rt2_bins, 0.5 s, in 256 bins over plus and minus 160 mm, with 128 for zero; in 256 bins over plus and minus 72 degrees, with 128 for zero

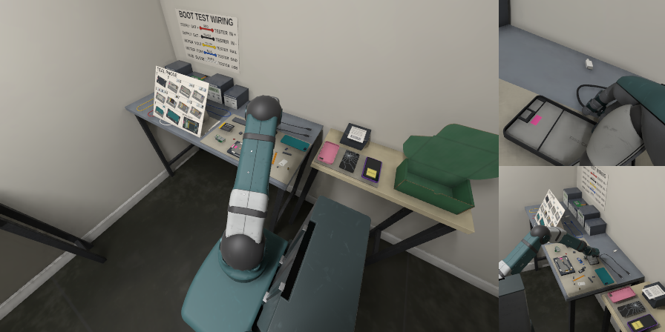R 332 -665 871, 39 -6 -92, -13 -99 1, 58, tips 15 -3 124, 15 97 126, 6 43 74. Base. Head -59 50. Camera -21 106 1540, 33 -55 -77, -86 -51 0

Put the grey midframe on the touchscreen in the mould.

0 128 128 128 128 128 128 136 128 136 128 128 122 128 128 128 128 128 128 128 128 128
